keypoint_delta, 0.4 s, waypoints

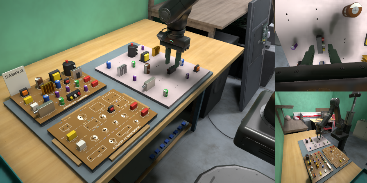R 151 461 812, 0 100 0, -76 0 65, 35. Camera 1291, 1 60 80, 100 -1 0

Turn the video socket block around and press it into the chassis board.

R500503499500499501500499501
